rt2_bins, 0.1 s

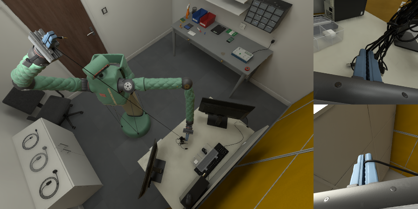R 454 265 1499, 15 80 58, 48 46 -75, 2. L 452 829 130, 95 -16 -27, -16 -99 4, 3. Camera 869 700 1815, -45 -13 -89, -8 99 -10

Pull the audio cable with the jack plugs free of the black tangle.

0 128 128 128 128 128 128 255 128 128 128 128 128 128 255
